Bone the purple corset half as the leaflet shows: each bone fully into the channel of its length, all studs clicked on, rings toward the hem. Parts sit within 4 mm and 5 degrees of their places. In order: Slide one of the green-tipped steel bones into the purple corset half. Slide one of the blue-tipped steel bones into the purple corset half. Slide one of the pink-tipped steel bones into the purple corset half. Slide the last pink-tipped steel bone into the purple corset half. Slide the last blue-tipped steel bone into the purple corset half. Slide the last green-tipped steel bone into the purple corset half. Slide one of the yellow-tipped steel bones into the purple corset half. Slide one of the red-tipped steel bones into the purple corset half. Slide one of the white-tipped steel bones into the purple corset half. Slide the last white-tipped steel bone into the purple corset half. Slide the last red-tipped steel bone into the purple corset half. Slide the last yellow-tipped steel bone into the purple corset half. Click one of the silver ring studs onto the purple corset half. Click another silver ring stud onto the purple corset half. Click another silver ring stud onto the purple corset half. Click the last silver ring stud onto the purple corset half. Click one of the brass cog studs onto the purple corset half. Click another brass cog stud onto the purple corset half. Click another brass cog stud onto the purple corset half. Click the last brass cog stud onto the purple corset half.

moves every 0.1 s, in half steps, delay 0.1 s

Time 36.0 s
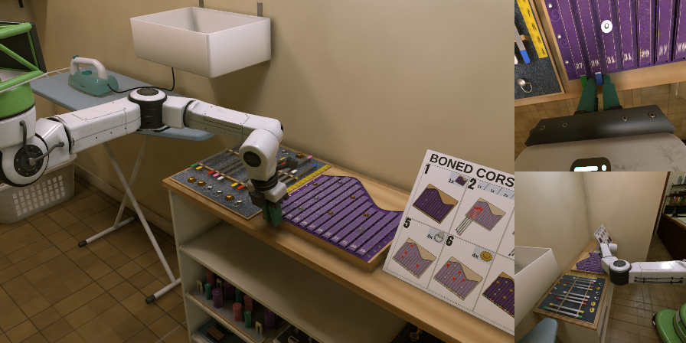C529 R508685510515598516572500431015e428615540

hold
R498478499
R495458504
R479452529
R459464557
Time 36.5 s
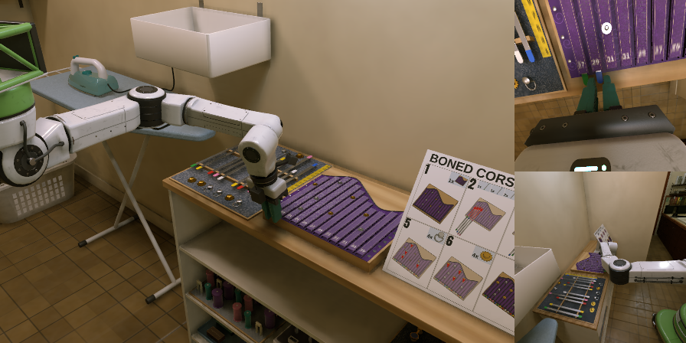C529 R507679510516597516572500431015e425612542

R444480578
R437492585503498499500
R433498590
R433500590e414498535
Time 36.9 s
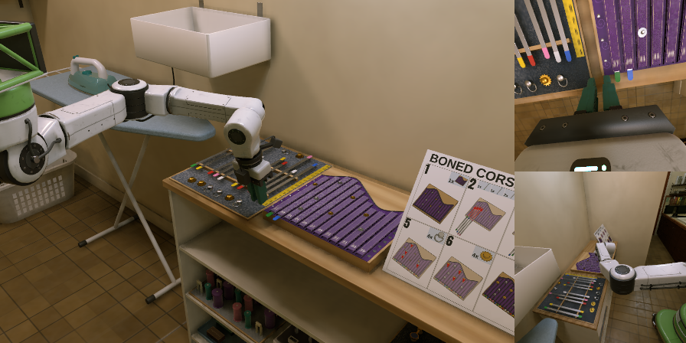C529 R497676524516597517572500431015e413611549

R434500589e415496529
R434498589e416500525
R433496590e416498520
R433500590500498500500e418500514
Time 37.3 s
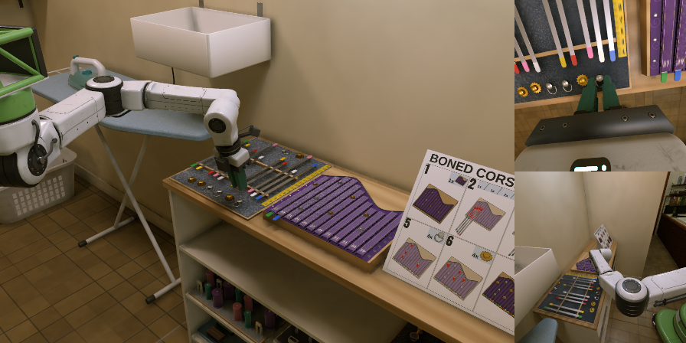C529 R483676543516597517573500431015e395610555

R434500589e423500510
R434500589e426502508
R438502586e434502503
R443506580
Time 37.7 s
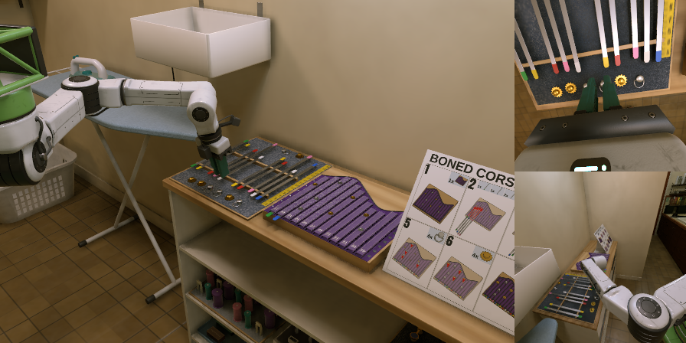C529 R469676562516597517573500432015e378610558

R460516555
R477524528
R492520509
hold
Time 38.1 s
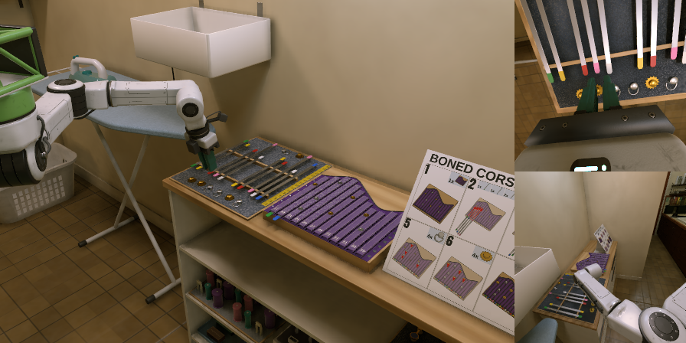C529 R461679574516597517573500432015e370613558

R500500500
hold
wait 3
R509514508
R514530516
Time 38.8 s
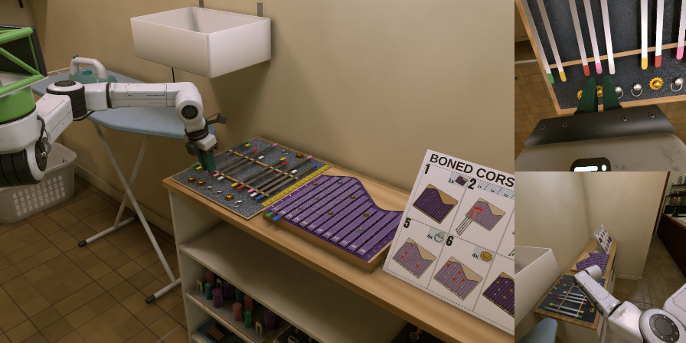C529 R461681575516597517573500432015e370614558

R513538513
R507532507
R503524502
R500514500
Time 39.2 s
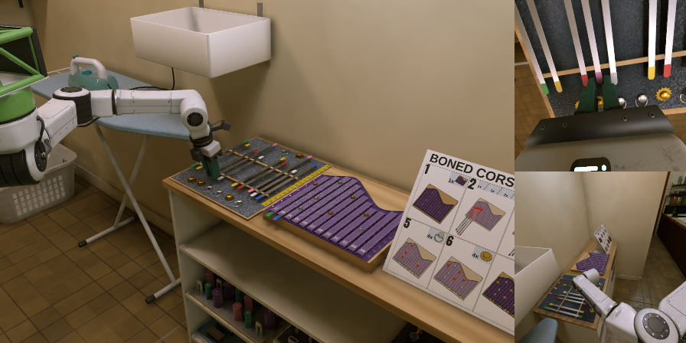C529 R463688577516597517573500432015e372619557

R500506500
hold
hold
R498498499500500500485
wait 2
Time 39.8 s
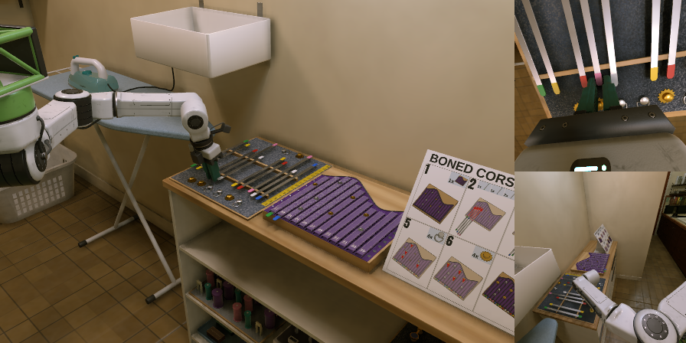C529 R463689577516597517573500432015e372619557

hold
hold
hold
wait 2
R500478500
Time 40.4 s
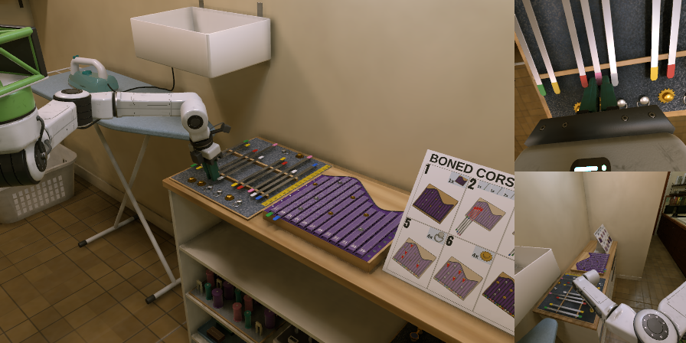C529 R463689577516597517573500432010e372619557

R500458500e496470502
R500448500
R500454500
R500470500
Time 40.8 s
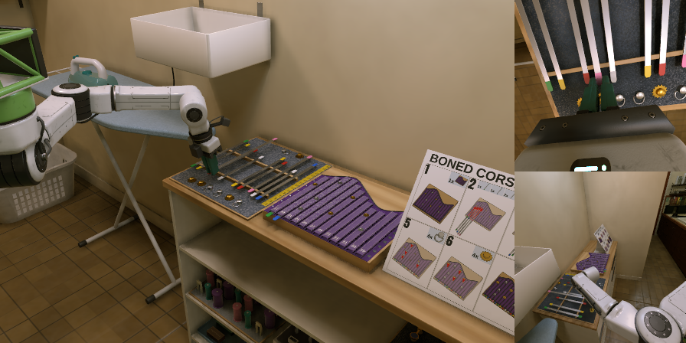C529 R463682577516597518573500432010e372615558

hold
hold
hold
hold
R501498477
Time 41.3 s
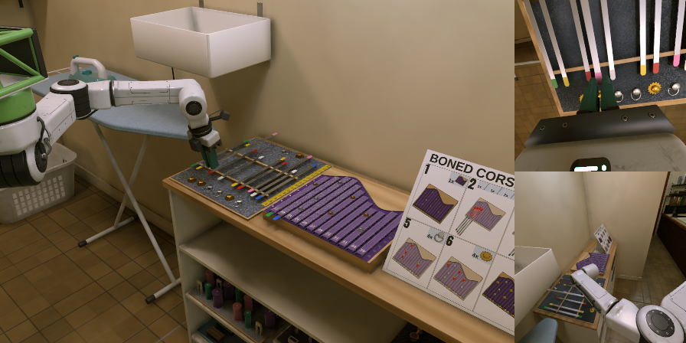C529 R463678577516597517573500432010e372613558

R500498451
R502496423
R500498403e502486501
R501498390
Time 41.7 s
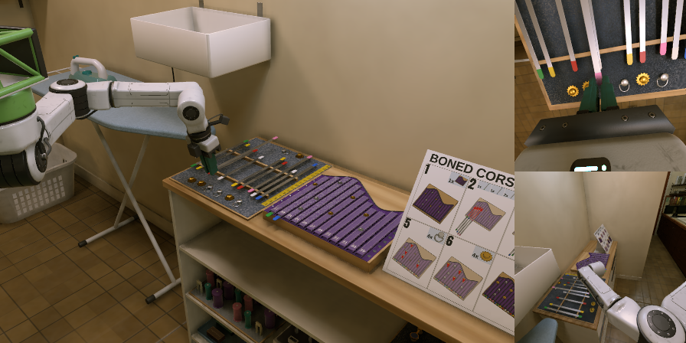C529 R463678563516597518573500432010e372612558

R501498387
R500498384
R499496386e535494501
R499496386e546492498
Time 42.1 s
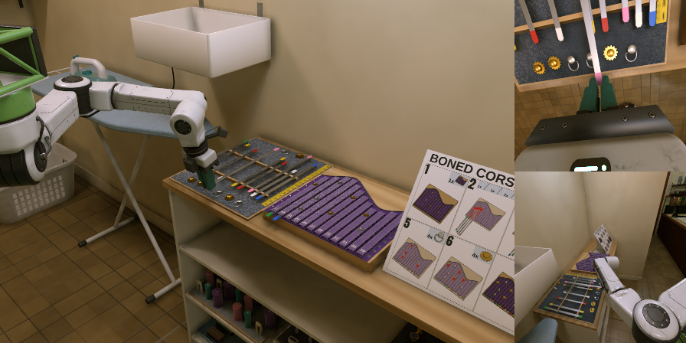C529 R463678542516597518573500432010e375611558

R501498387e556498498
R501498387499502502500e564498493
R501496387
R501496387
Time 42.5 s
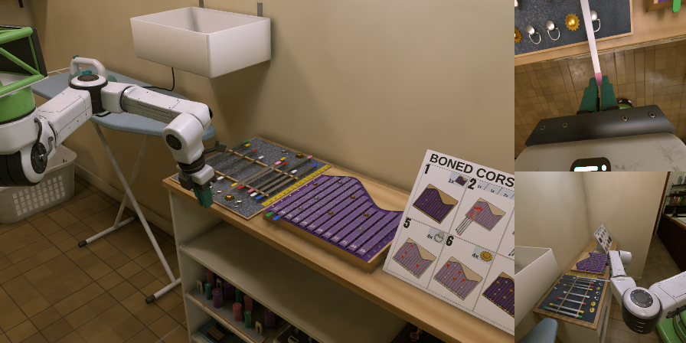C529 R463677518515597517573501432010e386610557

R501498387
R499498386
R499498386e600508466
R501498387
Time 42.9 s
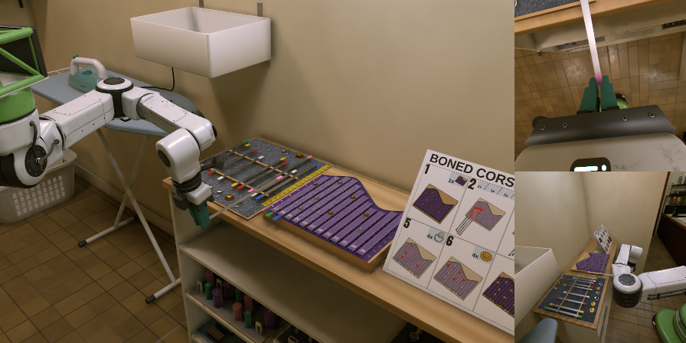C529 R463677491515597517573501432010e410611550

R501498387497502501500
R501498387e604506436
R501498387
R500500391
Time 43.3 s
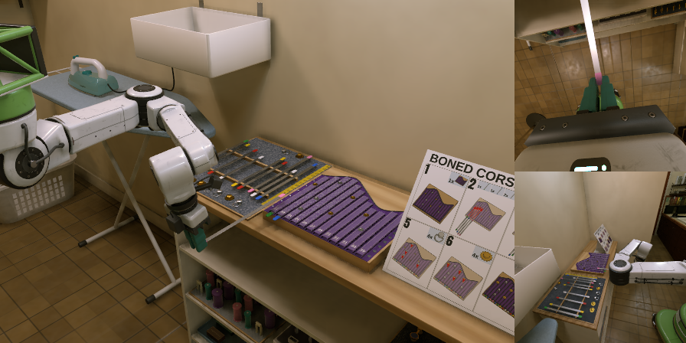C529 R463676470515597516572500431010e426613541

R499506405
R499526438
R499544471
R501540491
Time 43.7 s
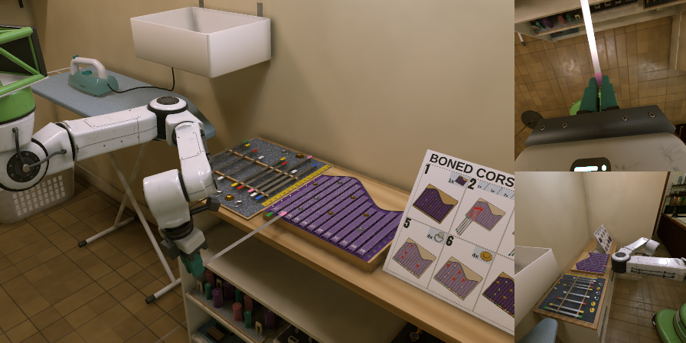C529 R463680454515597516572500431010e443616526

R501528498
R500512500
hold
hold
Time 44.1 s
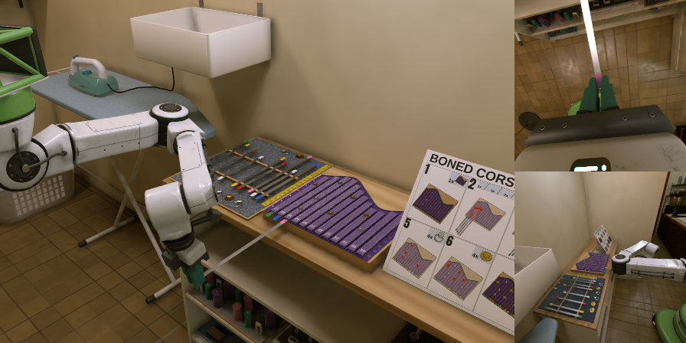C529 R463685453515597516572500431010e444620525

R500500500
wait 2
R501500503
R504498505
R506498509
R511498512
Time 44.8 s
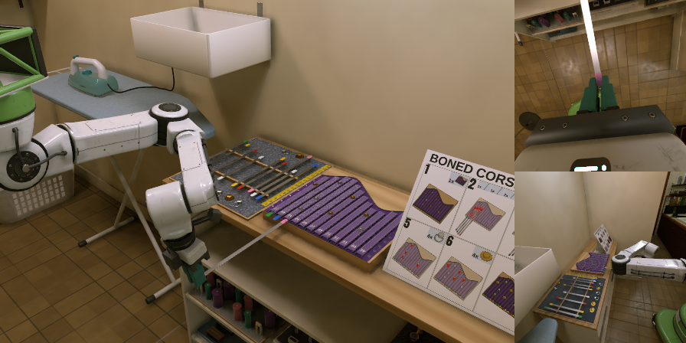C529 R463685454515598516572500431010e443620526

R515500517
R515500514
R507500507
hold
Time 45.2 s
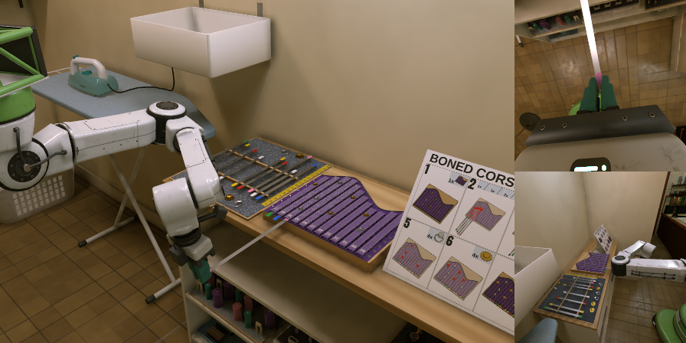C529 R466685457515598516572500431010e441620528

hold
R513498513
R530498531e484486518
R548498552e474482526
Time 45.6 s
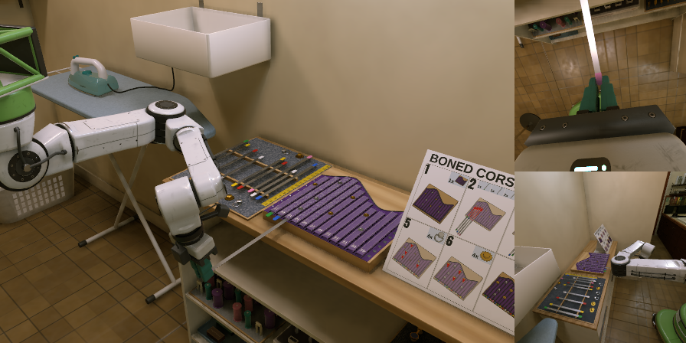C529 R469685460515598516572500431010e440619530

R563500566
R572500574
R572500577
R572498577
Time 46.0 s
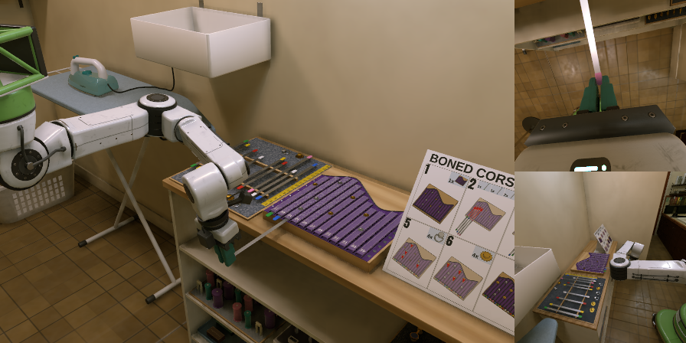C529 R481685472515598516572500431010e435617535

R574498578e484488514
R574498578
R572498577
R571500575501500498500
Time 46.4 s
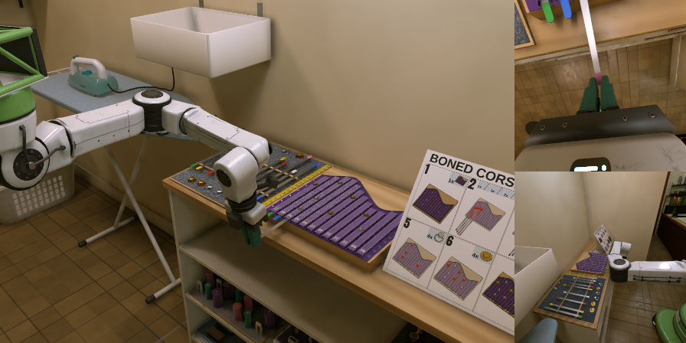C529 R497685488515598516572500431010e431616538

R568500572
R556498557
R541498540
R524498525
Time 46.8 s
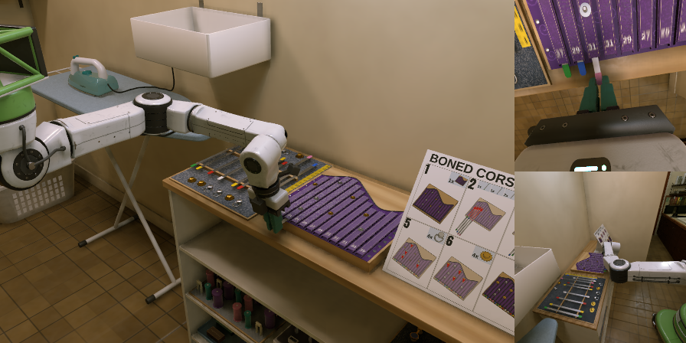C529 R510685502515598516572500431010e432617537

R515500514
R507500507
R503500502501500498510
R500498500500500500505e499490502
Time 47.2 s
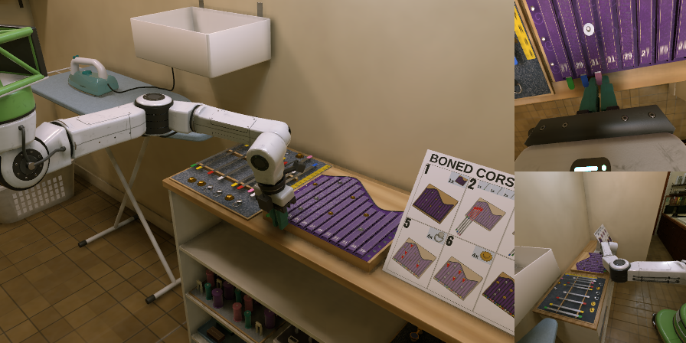C529 R512685505515598516572500431010e432617537

hold
hold
hold
hold
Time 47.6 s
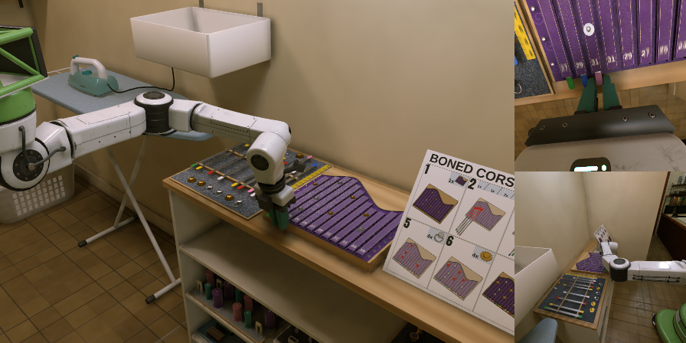C529 R512685505515598516572500431015e433616537

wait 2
R500482500
R498464503
R487454525
R472460548
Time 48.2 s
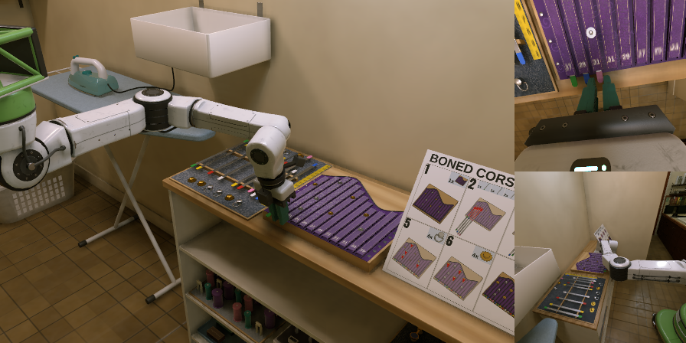C529 R511679507515598516572500431015e431613538

R461476570501500498500
R455490583
R450500589
R451500589500498500500e432492537
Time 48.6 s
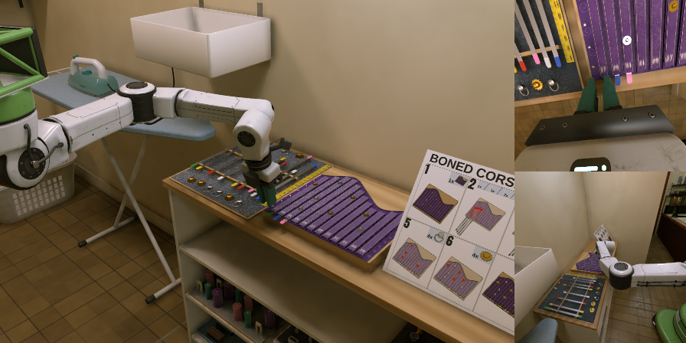C529 R504676521516597517572500431015e421612545

R452500588
R452498588
R455502583502500501500
R458506573
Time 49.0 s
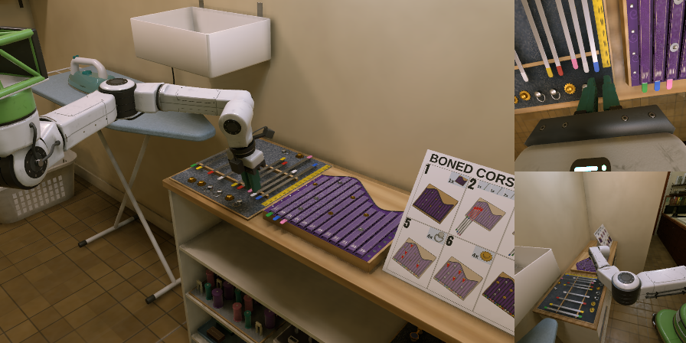C529 R493676540516597517573500432015e407611552

R472516548
R486524526
R496518510
hold
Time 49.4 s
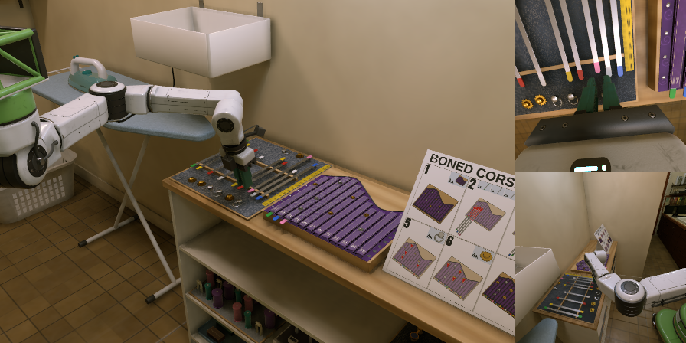C529 R489680549516597517573500431015e398614554

R500500500501500498500
hold
hold
R499498497
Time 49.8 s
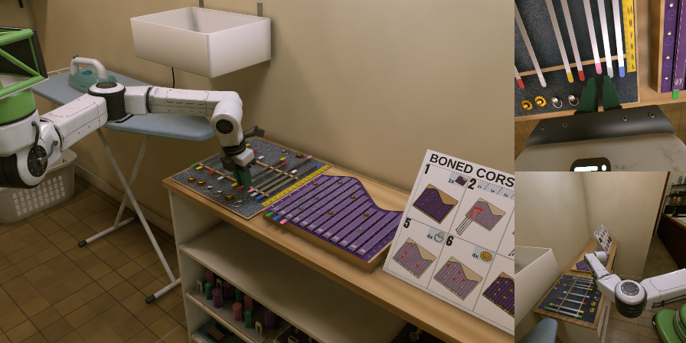C529 R488680549516597518573500432015e398614554

hold
hold
hold
R510504514500500500485e508498498
R521510527e520500494
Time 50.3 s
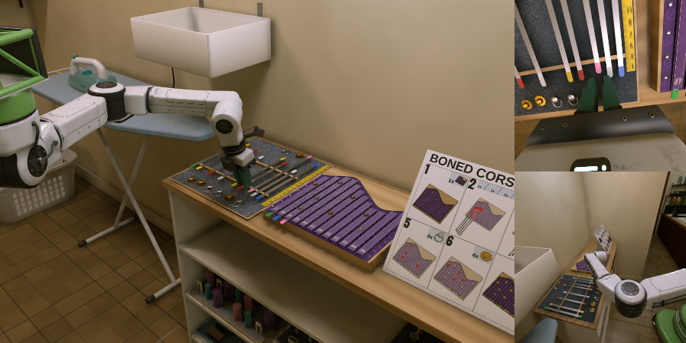C529 R488680549516597518573500431015e398614554

R529512537
R529514540
R527518536500500500500
R521514530
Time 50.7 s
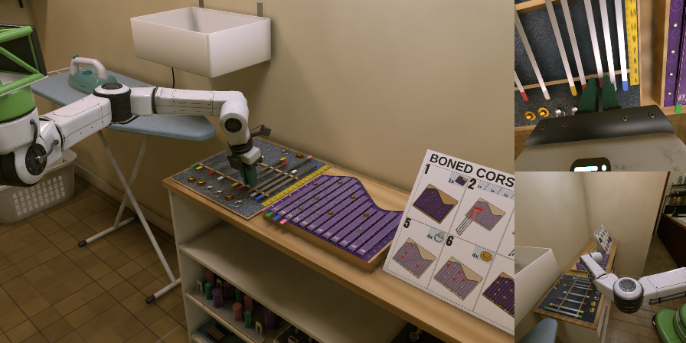C529 R494683556516597517573500431009e402616553

R514514516
R506516506
R501510503
R499504502
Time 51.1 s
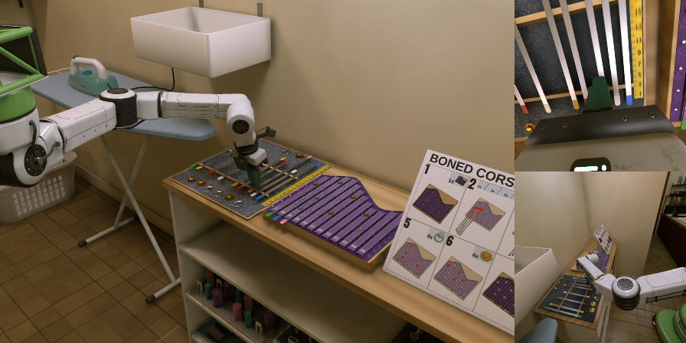C529 R497686560516597517573500432000e405618552

R495502504
R494502506
hold
R496500502
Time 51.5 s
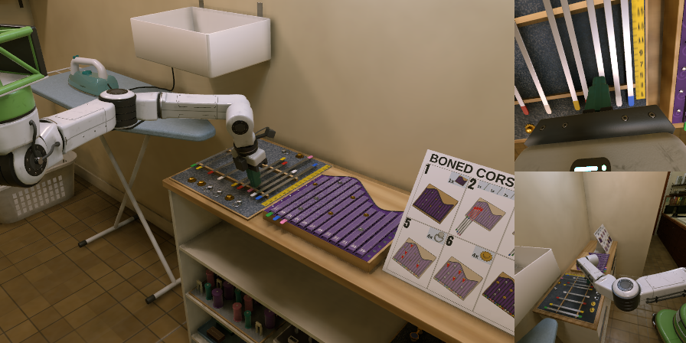C529 R496686560516597517573500431000e405618552

R496490500
R495478497500500500515
R487476483
R478480472500502500500
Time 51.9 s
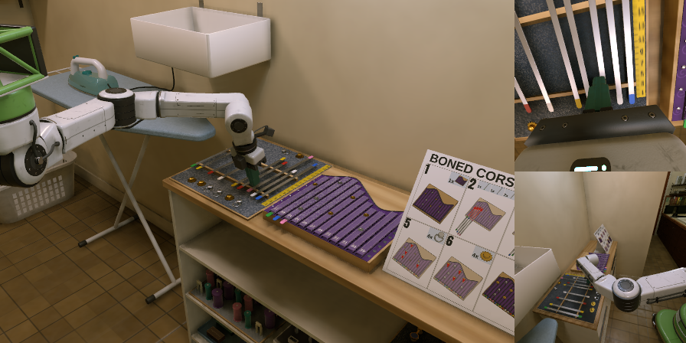C529 R496684560516597517573500431000e404617552

R470486462500504500500e473484509
R468488461e473482509
R473490464500502500500
R479494473499502502500
